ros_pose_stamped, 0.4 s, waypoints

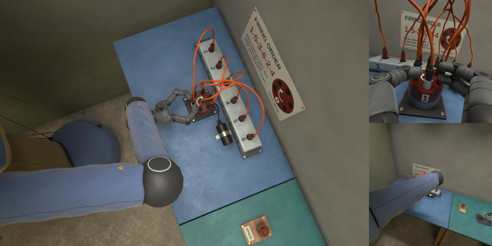R 818 -248 123, 99 -14 -1, -14 -98 12, 32, tips 0 -28 159, 15 27 160, -15 27 160. Base. Camera 651 -466 1121, 9 15 -98, 88 -48 0
pose: {position: {x: 0.8178, y: -0.2481, z: 0.1234}, orientation: {x: 0.711, y: -0.008, z: 0.697, w: 0.093}}
gripper: {position: 0.0323}
thumb: {thumb_x: 0.0000, thumb_y: -0.0280, thumb_z: 0.1588}
index: {index_x: 0.0152, index_y: 0.0268, index_z: 0.1601}
middle: {middle_x: -0.0152, middle_y: 0.0268, middle_z: 0.1599}
base: {forward: 0.0000, left: 0.0000, turn_left: 0.000}

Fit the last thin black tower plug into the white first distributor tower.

pose: {position: {x: 0.7606, y: -0.2416, z: 0.1448}, orientation: {x: 0.855, y: -0.012, z: 0.510, w: 0.094}}
gripper: {position: 0.0321}
thumb: {thumb_x: 0.0000, thumb_y: -0.0283, thumb_z: 0.1589}
index: {index_x: 0.0152, index_y: 0.0267, index_z: 0.1600}
middle: {middle_x: -0.0152, middle_y: 0.0273, middle_z: 0.1601}
base: {forward: 0.0001, left: 0.0000, turn_left: 0.000}
